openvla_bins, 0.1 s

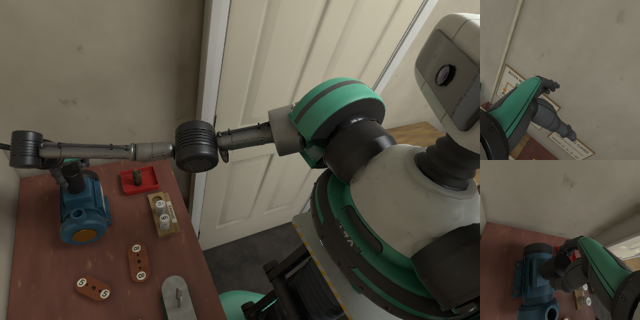R -462 40 738, -19 69 69, 8 -69 72, 48, tips 14 15 124, 24 78 125, 5 78 125, -10 42 56, -22 41 52. L -104 213 108, -93 -14 33, 35 -55 76, 96, tips 15 12 123, 21 -106 124, 4 -106 125, -13 -107 122, -28 -104 102. Base. Camera 1671, 18 -70 -69

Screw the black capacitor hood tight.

128 128 128 128 128 128 152 129 125 128 128 129 128 129 131 128 128 127 131 128 127 129 128 128 128 128 128 128 255 128 128 128 128 128 128 128 128 128 128 128 128 128 128 128 128 128 128
